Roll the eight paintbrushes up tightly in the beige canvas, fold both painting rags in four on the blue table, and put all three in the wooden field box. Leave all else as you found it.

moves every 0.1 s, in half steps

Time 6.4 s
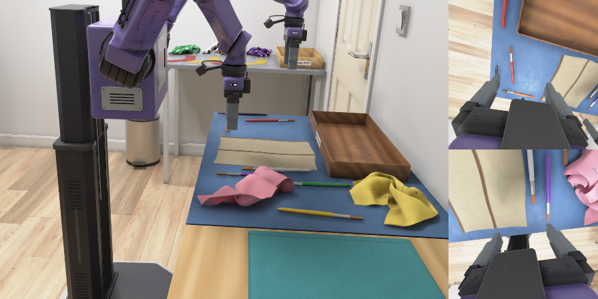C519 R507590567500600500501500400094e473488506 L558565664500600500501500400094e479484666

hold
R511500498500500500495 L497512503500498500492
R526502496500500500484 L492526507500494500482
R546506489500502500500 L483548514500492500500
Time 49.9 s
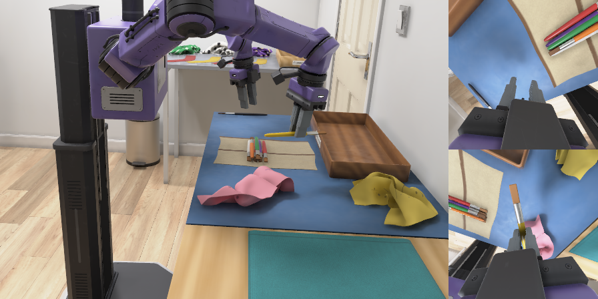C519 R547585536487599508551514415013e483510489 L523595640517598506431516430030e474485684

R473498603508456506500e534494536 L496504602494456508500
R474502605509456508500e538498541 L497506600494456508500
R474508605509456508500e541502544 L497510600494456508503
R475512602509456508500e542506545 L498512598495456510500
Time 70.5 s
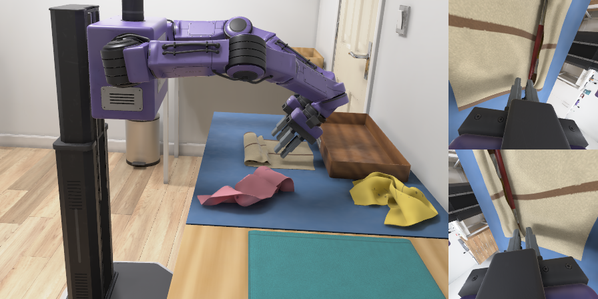C519 R542612573440580502580560497014e513538525 L544613613439579503421439504012e512538654

R510492499501500492500 L511492501501500492500
R507494499 L507494499499500493500
R504496499499500496497 L504496499
R503498500500500497497 L503498500500500497500
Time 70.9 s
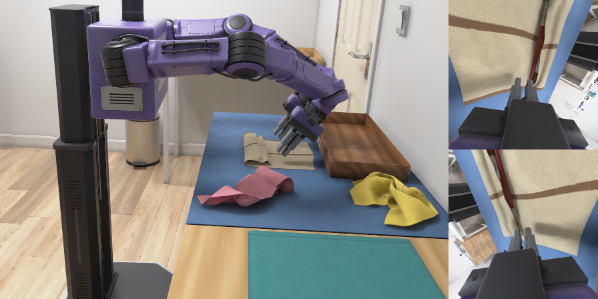C519 R543611573443582502582557497011e512536525 L545612613442581502419442504012e512536655

hold
L500500500
hold
hold
hold
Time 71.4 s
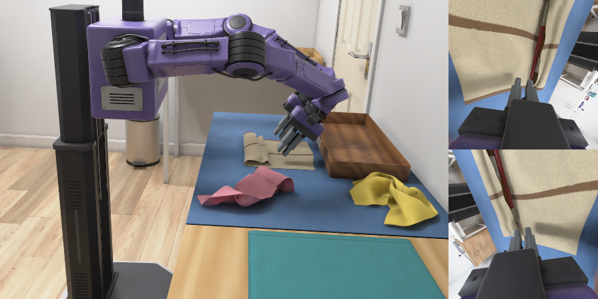C519 R544611573443582502582557497011e512536524 L545612613442582503418442504012e512536655

hold
R502498499500500497503 L502498499500500497500
R504498499499500493505 L504496499499500493504
R511494498498500486500 L513494499498500486500
R518490500497500479503 L518490500497500479503
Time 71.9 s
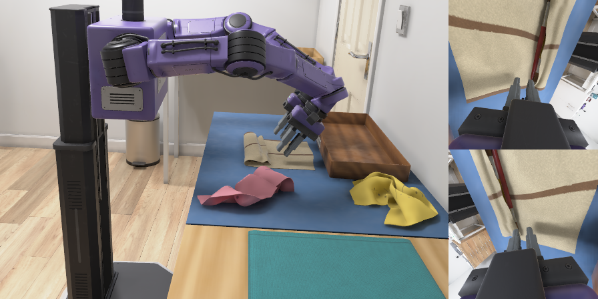C519 R544611573446584502584554497016e512535524 L546611613445584503416445504016e512535656

R526488499498500473500 L526490499498500473500e496468522
R528490499498500470503 L531490499498500470503e494468524
R533492498499500469500 L536494498499500469500
R536496498499500469500 L538494498499500469500
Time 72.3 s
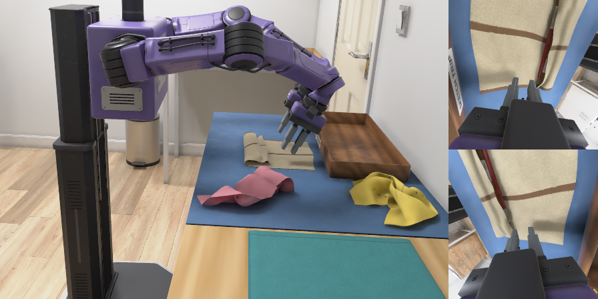C519 R549609572460592501592540496022e510530521 L551610613460591502409460504022e511529659

R536498498499500469500 L537498497499500469500
R536502498499500469500 L537500497497500469500
R536504498498500467500 L536506498497500469500
R534508497498500467503 L536508498497500469503
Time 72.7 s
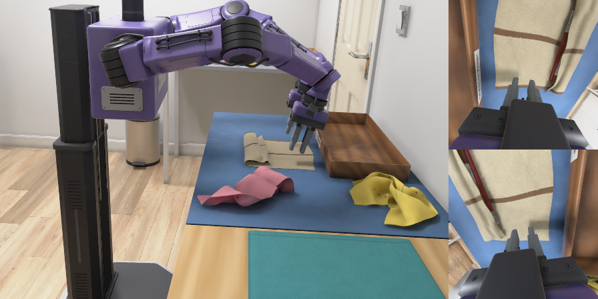C519 R555610572478597501597522496022e509527518 L557610612477597501403477505022e510525661

R531512499498500467500e494494484 L534514500498500467500
R528516499498500470500 L533516498499500469500
R526526499499500474500 L530526498499500474500
R524534497500500482500 L527534498499500480500
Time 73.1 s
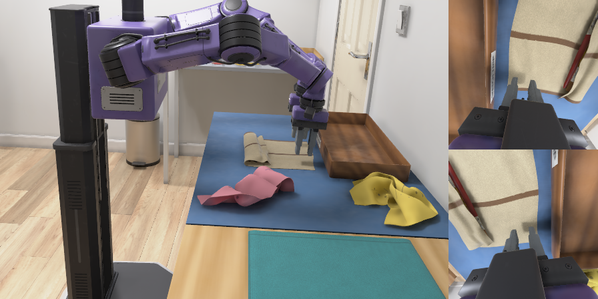C519 R560612572493600500600507496025e508526516 L562612612493600500400492505025e509522662

R518536500501500489500 L520536499
R511530501 L510530499
R506524500 L504524502
R502518499 L501516502
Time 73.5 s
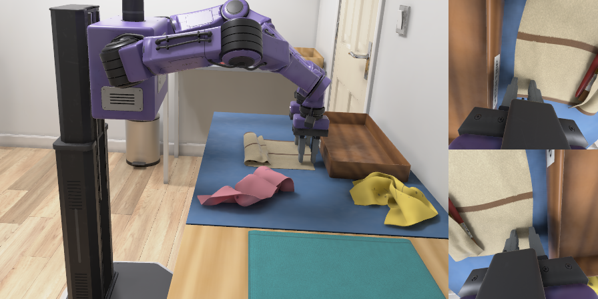C519 R563617572500600500600500496025e509529517 L566618612499600500400499505025e510525661

L500510500
hold
R500504500500500500497
R500504500500500500509
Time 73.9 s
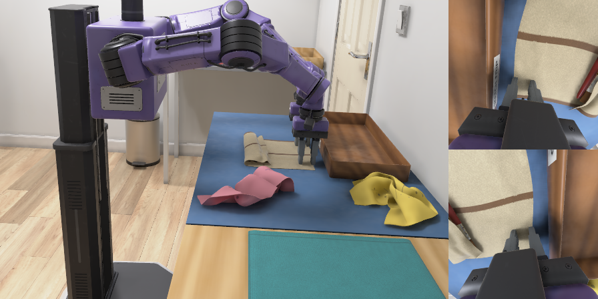C519 R563619572500600500600500496025e509529517 L566619612500600500400500505025e510525661

hold
hold
hold
hold
R497502500498500501495 L497508500501500502495
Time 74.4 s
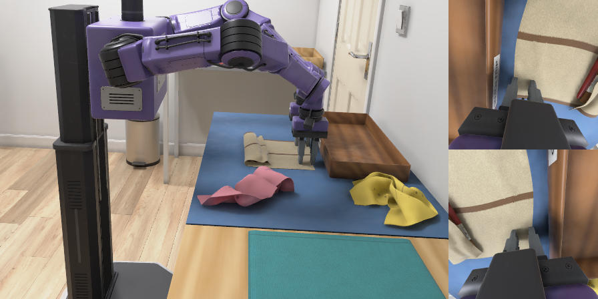C519 R563619572501600500600499496024e509529517 L566619612500600500400500505023e510525661

R494502500 L493508501
R493502501500500500495 L490508501501500502495
R492504499 L489508502
R492504499500500500495 L489508502498500501495
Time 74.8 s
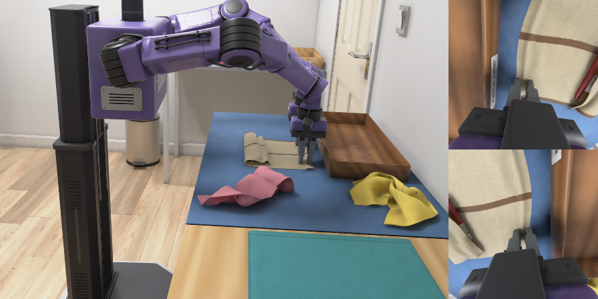C519 R561619572501600500600499496009e509528517 L565619612500600500400500505010e510524661

R492504499 L489508502
R493504501498500501497 L489508502500500503497
R493504501 L489508502e501504507
R493504501500500503497 L490508501501500502497
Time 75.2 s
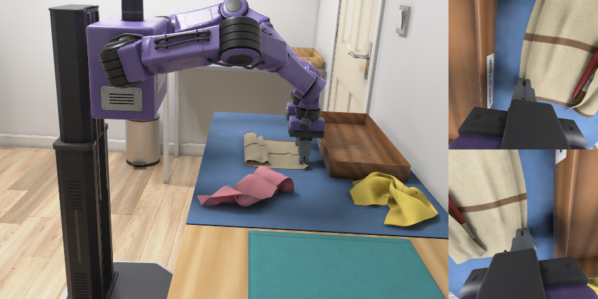C519 R560619572501600500600499496002e509528516 L563619612500600500400500505002e510523662

hold
hold
R499504498500500500504 L498508501
hold
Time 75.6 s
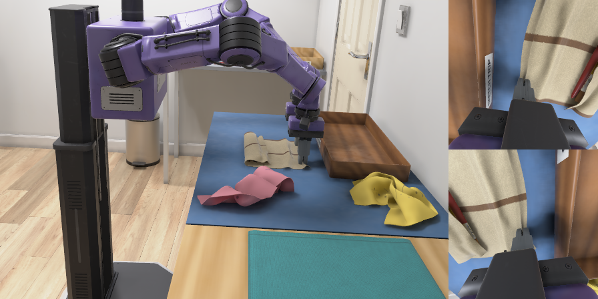C519 R560619572500600500600500496002e509528516 L563619612500600500400500505002e509523663

L498508501501500502504
R500504500
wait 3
R500498500 L498504501
R500494500 L498498501
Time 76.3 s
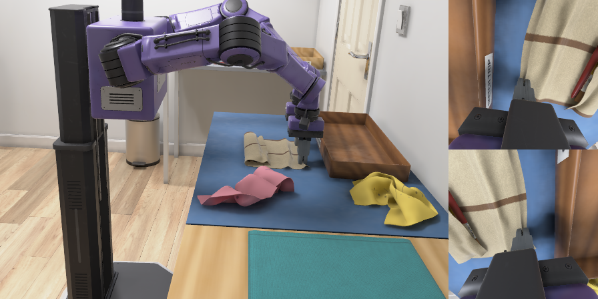C519 R560619572501600500600499496002e508528516 L563619612500600500400500504002e509523662

R500488500 L498490501
R500480500 L498482501
R497472500 L496472501
R494466500 L493464501
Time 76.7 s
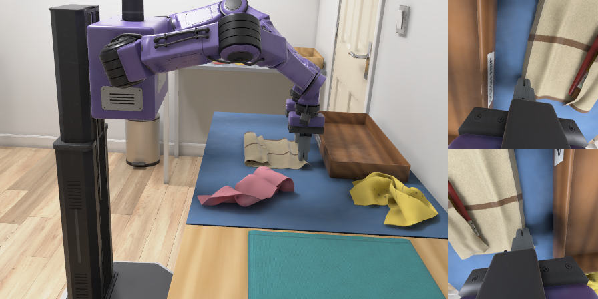C519 R560616572500600500600500496002e508526516 L563616612500600500400500505002e509522663

R490460501e491482489 L490456501
R487456501e488480486 L487450501
R483452502 L482446500
R477450501 L474444501
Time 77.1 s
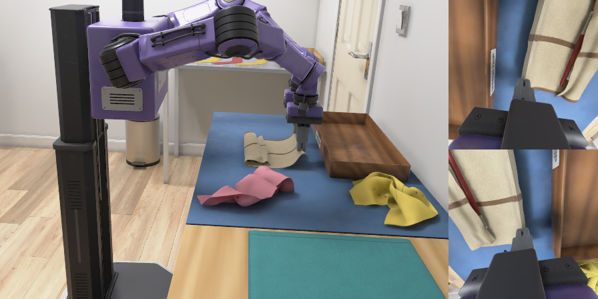C519 R557608572501600500600499496002e506522513 L560607612500600500400500505002e507516665

R470450502 L467446502
R464452502 L463448503
R462456502500500500500 L460452503500500500500
R459460501500500497500 L456456501500500497500
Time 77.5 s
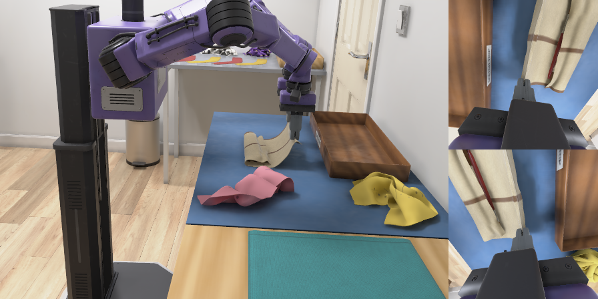C519 R552600572501600500600499496002e502516511 L555599612500600500400500505002e502509668

R456464501500500494500e475472477 L452462502500500494500e470460526
R452468502499500493500e473472475 L447466503499500493500e468458528
R450474504498500491500e473474478 L446472505499500490500e466460525
R447478503499500490500 L444476503499500490500
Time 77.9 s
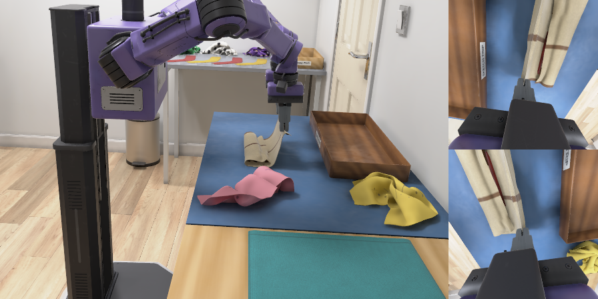C519 R543594573506600500600494496002e498511507 L545593613506600500400506505002e497501672

R446486502499500490500 L442484503499500490500
R444490503499500490500 L442488503499500490500
R444496503499500490500 L440494504499500490500
R444500503498500489500 L440500504501500489500
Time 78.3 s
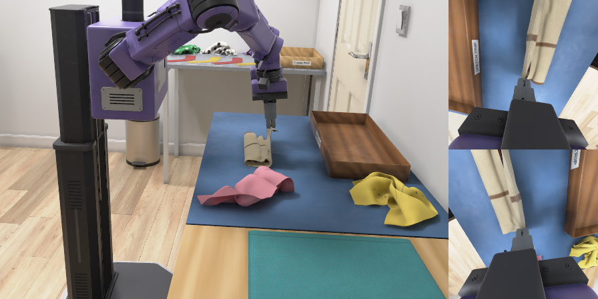C519 R534593573512599500599488496002e493507504 L535591613512599499401512504002e490495674

R444506503498500489500e481484487 L440506504499500487500
R444510503499500490500e485486492 L440512504499500487500
R446516502499500490500e488488495 L442516503498500489500
R449522502499500490500 L444522503499500490500
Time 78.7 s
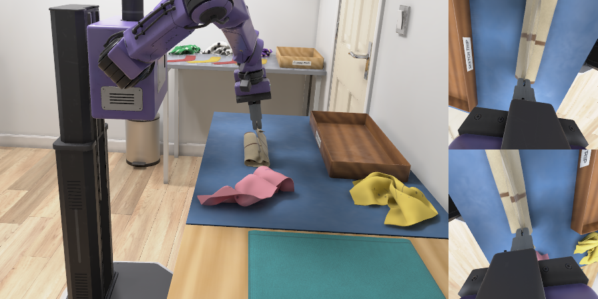C519 R525595573519598499598481496002e490504503 L525593613519598499402520504002e484489673

R452528502498500489500 L447530503501500489500e475478474
R454532503499500487500 L450534504499500487500
R459538501499500487500 L454540503500500484500
R463540500499500487500 L459544501498500486500
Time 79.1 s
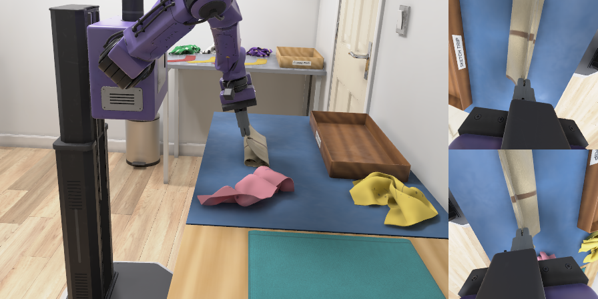C519 R517600574526597498596474496002e490502505 L517599614527596499404527504002e479485667

R469546501500498484500 L466548500500500484500
R476548503500500482500e523502536 L473552502500500484500e475488405
R484550500499500480500 L481554503500500482500e488500407
R493548501500500482500 L489552502498500483500e511516430
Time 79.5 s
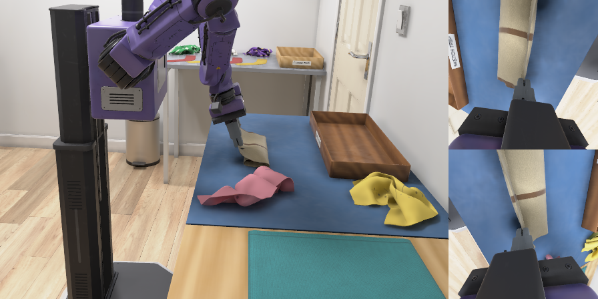C519 R514609574536593498593464496002e493502511 L513608614537593499407537504002e475482652

R500544500500500484500 L496548501498500486500e531526460
R506538500499500487500 L503542500e541530480
R510530499 L507534499
R511524498 L510526499
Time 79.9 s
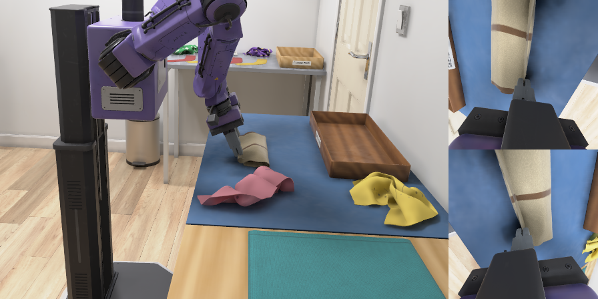C519 R514615574542591498591458496002e498505516 L513615614541591498409541504002e481487646

R510514499 L507518499
R507510499 L504510499
hold
L501502502
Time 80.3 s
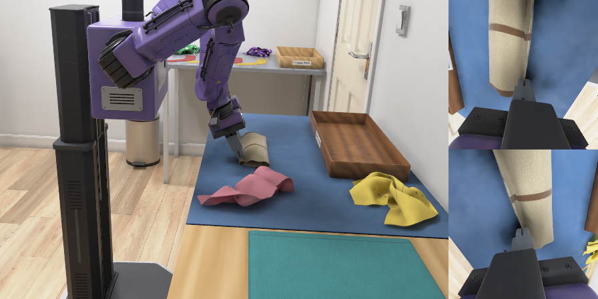C519 R516617574542591498591458496002e499506517 L514617614541591498409541504002e483489645

hold
hold
hold
R500500500500500500510 L500500500499500498510
R500500500500500500506 L500500500499500498506
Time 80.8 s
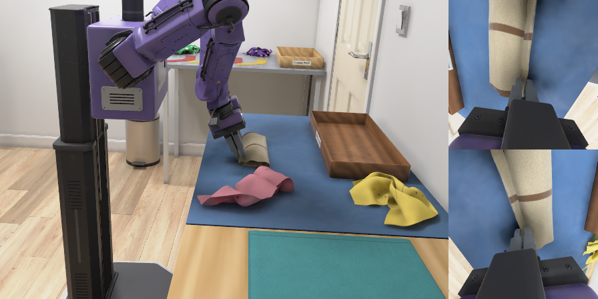C519 R516617574542591498591458496011e499506517 L514617614541591498409541504012e484489645

hold
hold
hold
hold
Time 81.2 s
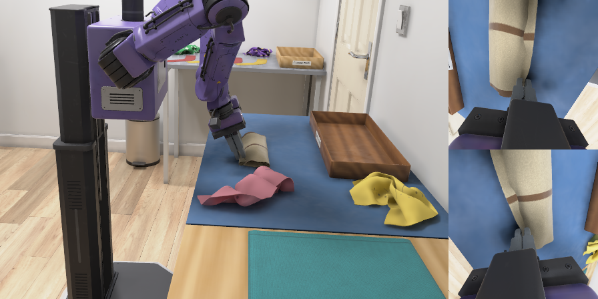C519 R516617574542591498591458496007e499506517 L514617614542591498409542504006e484489646

R497500500 L497498500501500502500
R493500501500500503500 L493500501501500504500
R487500501501500504500 L487500501501500507500
R482500500501500507500 L482500500499500508500
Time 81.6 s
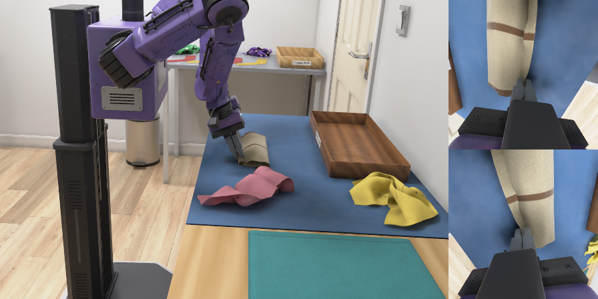C519 R515617574541591498591459496007e499506517 L513617614540592498408540504006e483489645

R480500501501500510500 L482500500501500510500
R480500501499500511500 L482500500501502510500
R483500502501500513500 L482500500501500510500
R483500502502500511500 L483500502501500510500
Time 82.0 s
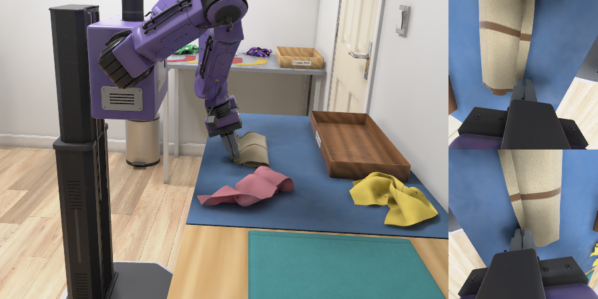C519 R511617574535594498593465496007e499506516 L510617614535594498406535504006e482488646

R483500502502500511500 L483500502501500513500
R483500502501500510500 L483500502501500513500
R483500502499500511500 L483500502501500513503
R483498502499500511500 L483500502501500510500
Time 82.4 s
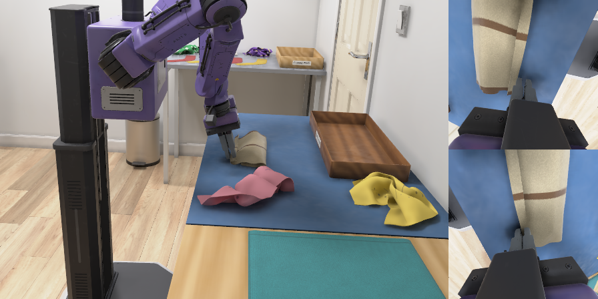C519 R508617574529596498596471496007e498506515 L507617614527596499404527504009e482487648

R483494502501500513504 L483496502501500510503
R482490500502500511500 L484490500501500510500
R484486500501500510500 L484484500501500510500
R490484501501500507500 L490482501501500507500
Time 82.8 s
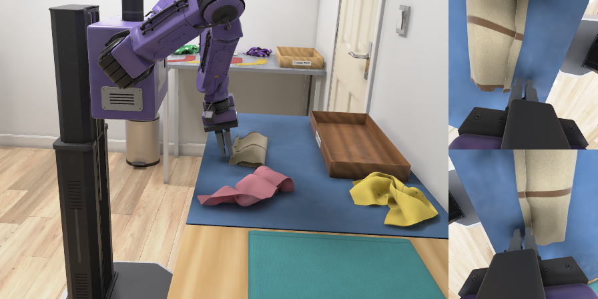C519 R505615574522597499597478496011e497505513 L504615614522598499403522504010e483487652

R496482501 L493482501500500506500
R498482501501500504500 L497482500500500506500
R501478502504500505509 L503478497495500507510
R507470502507498508500 L510470496494500508500
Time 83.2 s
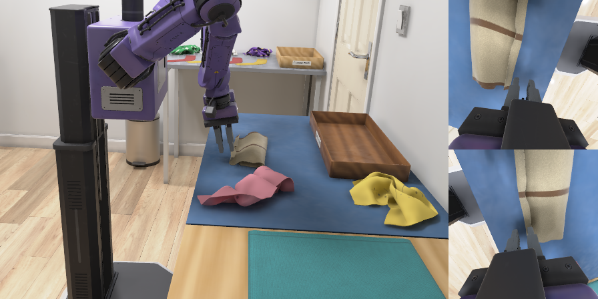C519 R505612574520598500598480496020e495504511 L504612614519598498402519504020e483487658

R515464502509498511517 L522466494491500511519
R522464504509498511500e482512452 L530464492492502512500
R531468505509500511516 L537468491492502512515
R536474505509500511500 L542474490494502511500
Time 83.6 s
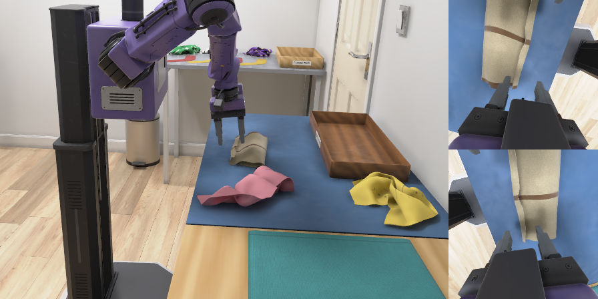C519 R509606575514599506599486496053e492505503 L509606613512599493401512504053e486490671

R542478506509500511516 L546480489494500511515
R542482506509500511500 L547484491492500509500
R543486507509498511515 L550488491492500509515
R545492506511498509500 L550492491492500509500
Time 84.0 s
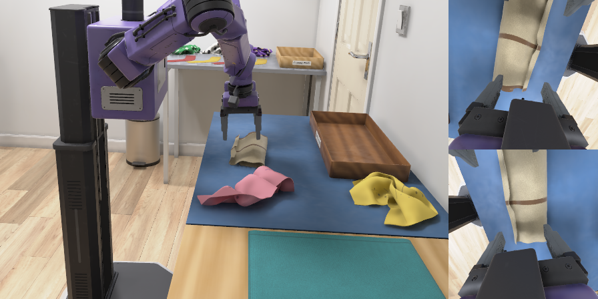C519 R515603576508599510600492495084e491508499 L516603612507599489400507504083e490495678

R546498505509498508511 L550498491492500509511
R545502503509500508500 L549502492492502509500
R538504501507500508500e512528492 L542504493492502509500
R530504501505500506500 L531504497494500508500
